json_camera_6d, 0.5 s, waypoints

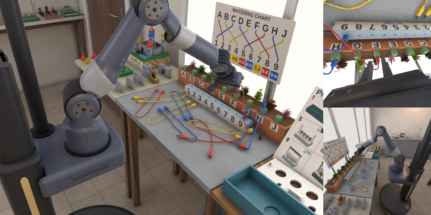R 307 -85 1193, 43 39 82, -79 -28 54, 26. Base. Camera 1532, 1 -85 -53
{"arm": {"position": [0.307, -0.085, 1.193], "rotation": [-0.443, 0.878, -0.183, -0.789, -0.285, 0.544], "gripper": 0.026}, "base": [0.000, 0.000, 0.000]}

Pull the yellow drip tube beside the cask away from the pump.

{"arm": {"position": [0.280, -0.069, 1.140], "rotation": [-0.006, 0.812, -0.584, -0.948, 0.182, 0.262], "gripper": 0.026}, "base": [0.000, 0.000, 0.000]}
